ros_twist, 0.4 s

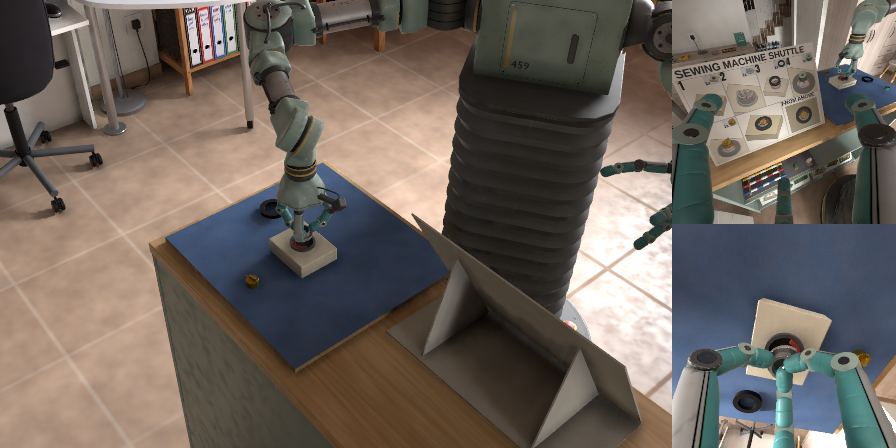R 458 -385 71, 0 0 -100, 68 -74 0, 10, tips 0 -21 132, 8 5 133, -7 5 133. L 431 205 260, 55 -75 -37, -63 -66 41, 142, tips 0 82 147, 71 -41 147, -71 -41 147. Base. Camera 1571 47 1114, -72 -24 -65, -31 95 0

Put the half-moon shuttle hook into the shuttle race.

right_twist: {linear: {x: -0.001, y: 0.000, z: 0.000}, angular: {x: 0.00, y: 0.00, z: 0.31}}
right_gripper: {position: 0.000}
right_thumb: {thumb_x: 0.000, thumb_y: 0.000, thumb_z: -0.003}
right_index: {index_x: 0.003, index_y: 0.001, index_z: 0.002}
right_middle: {middle_x: -0.003, middle_y: 0.000, middle_z: 0.002}
left_twist: {linear: {x: 0.000, y: 0.000, z: 0.000}, angular: {x: 0.00, y: 0.00, z: 0.00}}
left_gripper: {position: 0.142}
left_thumb: {thumb_x: 0.000, thumb_y: 0.000, thumb_z: 0.000}
left_index: {index_x: 0.000, index_y: 0.000, index_z: 0.000}
left_middle: {middle_x: 0.000, middle_y: 0.000, middle_z: 0.000}
cmd_vel: {linear: {x: 0.000, y: 0.000}, angular: {z: 0.000}}
